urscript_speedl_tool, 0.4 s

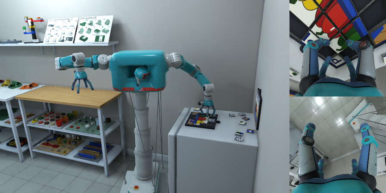R -450 422 1507, 0 100 0, 99 0 -14, 126, tips 0 -73 123, 72 0 123, 0 72 123, -72 0 123. L 472 718 1674, 0 100 -1, -95 0 31, 55, tips 0 34 123, 35 0 123, 0 -34 123, -34 0 123. Base. Camera 756, -1 31 95, 100 4 0

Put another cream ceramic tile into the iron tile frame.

speedl(in_tool([0.000, 0.000, 0.000, 0.00, 0.00, 0.00]), a=5) # right
rq_move(0) # right
set_thumb([0.000, 0.000, 0.000]) # right
set_index([0.000, 0.000, 0.000]) # right
set_middle([0.000, 0.000, 0.000]) # right
set_ring([0.000, 0.000, 0.000]) # right
speedl(in_tool([-0.085, -0.193, -0.003, -0.01, 0.00, -1.40]), a=5) # left
rq_move(143) # left
set_thumb([0.000, 0.000, 0.000]) # left
set_index([0.000, 0.000, 0.000]) # left
set_middle([0.000, 0.000, 0.000]) # left
set_ring([0.000, 0.000, 0.000]) # left
set_base([0.000, 0.000, 0.000])
